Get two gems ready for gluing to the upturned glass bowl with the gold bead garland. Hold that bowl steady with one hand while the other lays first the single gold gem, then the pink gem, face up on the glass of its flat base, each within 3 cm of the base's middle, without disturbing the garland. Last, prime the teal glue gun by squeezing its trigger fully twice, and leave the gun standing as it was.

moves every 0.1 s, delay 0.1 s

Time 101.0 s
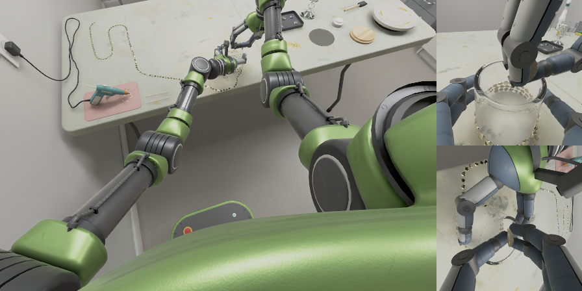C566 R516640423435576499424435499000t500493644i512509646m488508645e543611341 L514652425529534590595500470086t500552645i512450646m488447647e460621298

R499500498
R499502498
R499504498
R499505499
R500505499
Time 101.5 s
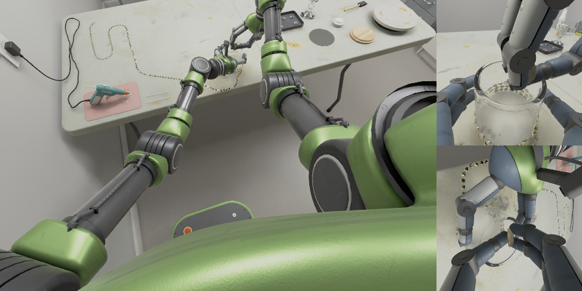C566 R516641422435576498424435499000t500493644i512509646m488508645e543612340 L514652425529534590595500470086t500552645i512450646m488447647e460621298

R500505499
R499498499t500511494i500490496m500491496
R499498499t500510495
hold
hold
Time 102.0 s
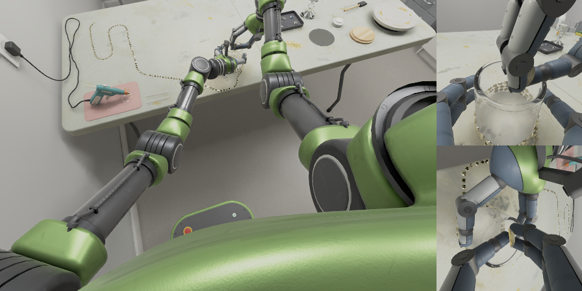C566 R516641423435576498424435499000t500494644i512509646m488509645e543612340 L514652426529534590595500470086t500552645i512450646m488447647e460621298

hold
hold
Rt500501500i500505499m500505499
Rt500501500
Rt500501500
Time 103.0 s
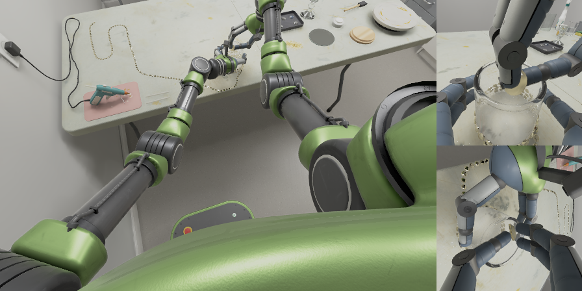C566 R516641423435576498424435499006t500494644i512517646m488517645e543612340 L514652425529534590595500470086t500552645i512450646m488447647e460621298

Rm500497501
hold
hold
hold
hold
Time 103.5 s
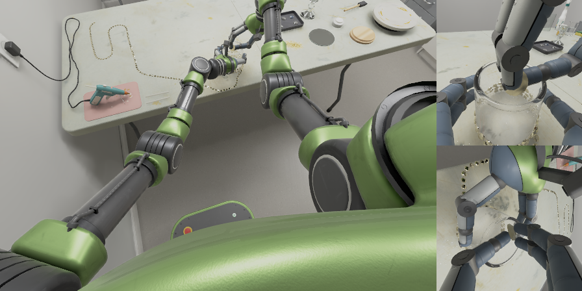C566 R516641423435576498424435499004t500494644i512515647m488514646e543612340 L514652425529534590595500470086t500552645i512450646m488447647e460621298

hold
hold
hold
hold
hold
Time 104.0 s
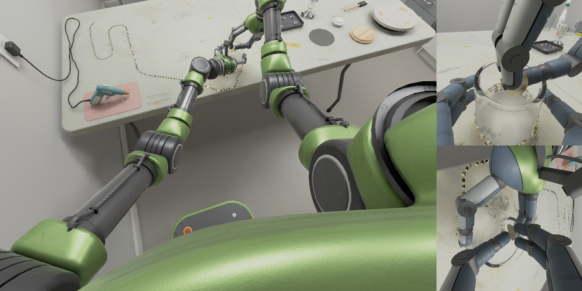C566 R516641423435576498424435499004t500494644i512515647m488514646e543612340 L514652425529534590595500470086t500552645i512450646m488447647e460621298

hold
hold
hold
hold
hold
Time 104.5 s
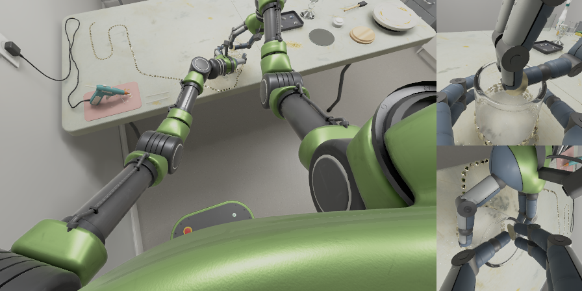C566 R516641423435576498424435499004t500494644i512515647m488514646e543612340 L514652425529534590595500470086t500552645i512450646m488447647e460621298

hold
hold
hold
hold
hold
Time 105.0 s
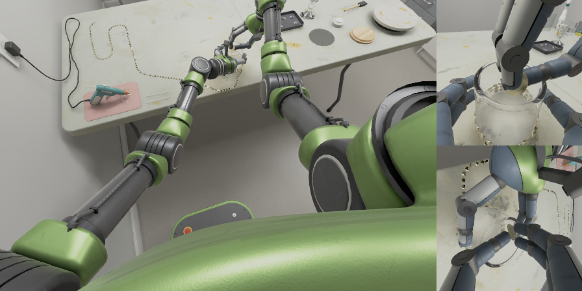C566 R516641423435576498424435499004t500494644i512515647m488514646e543612340 L514652425529534590595500470086t500552645i512450646m488447647e460621298

hold
hold
hold
hold
hold
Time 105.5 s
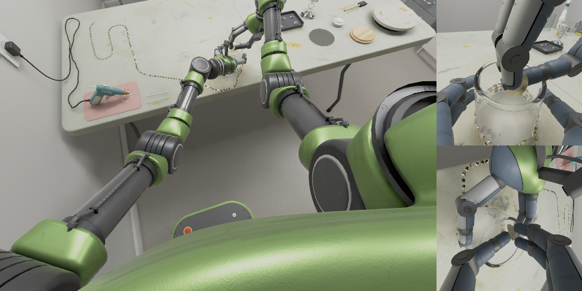C566 R516641423435576498424435499004t500494644i512515647m488514646e543612340 L514652425529534590595500470086t500552645i512450646m488447647e460621298

hold
hold
hold
hold
hold
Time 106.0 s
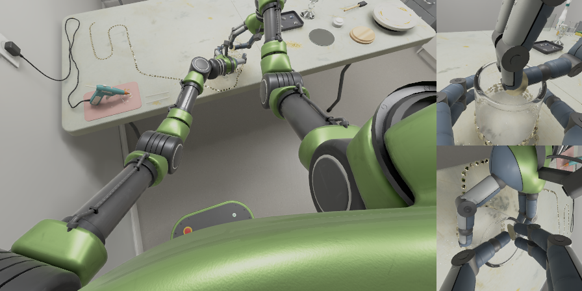C566 R516641423435576498424435499004t500494644i512515647m488514646e543612340 L514652425529534590595500470086t500552645i512450646m488447647e460621298

hold
hold
hold
hold
hold
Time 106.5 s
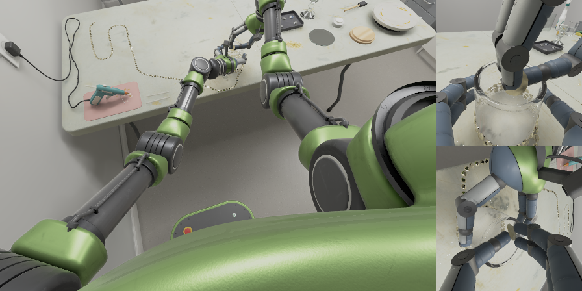C566 R516641423435576498424435499004t500494644i512515647m488514646e543612340 L514652425529534590595500470086t500552645i512450646m488447647e460621298

hold
hold
hold
hold
hold
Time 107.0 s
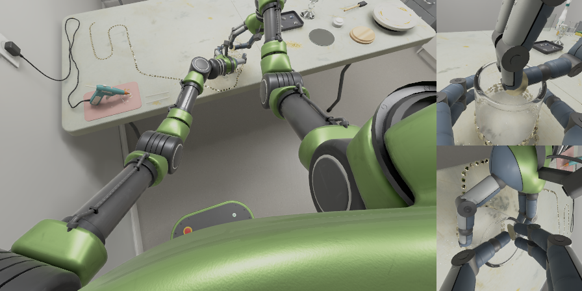C566 R516641423435576498424435499004t500494644i512515647m488514646e543612340 L514652425529534590595500470086t500552645i512450646m488447647e460621298

hold
hold
hold
hold
hold
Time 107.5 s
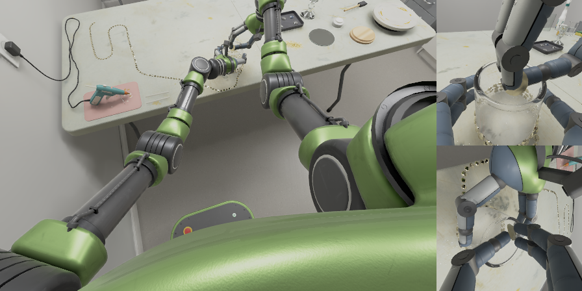C566 R516641423435576498424435499004t500494644i512515647m488514646e543612340 L514652425529534590595500470086t500552645i512450646m488447647e460621298

hold
hold
hold
hold
hold
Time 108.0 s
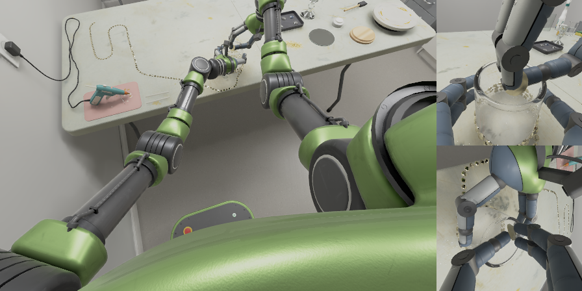C566 R516641423435576498424435499004t500494644i512515647m488514646e543612340 L514652425529534590595500470086t500552645i512450646m488447647e460621298

hold
hold
hold
hold
hold
